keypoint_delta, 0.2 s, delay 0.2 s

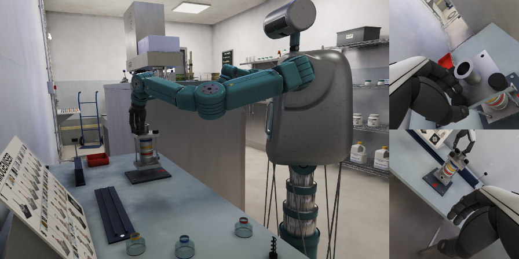R 99 135 1328, 0 100 0, -89 0 -45, 38, tips 14 20 124, 24 73 125, 7 73 125. L -233 182 1031, 0 100 2, 61 1 -79, 24, tips 15 -28 124, 24 -66 125, 6 -67 125. Base. Camera 393, -1 18 98, 100 3 0

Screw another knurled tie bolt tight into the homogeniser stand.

R500500500t500500500m500500500 L499503501520500520479501474t500500500i500500500m500501500 B500500500
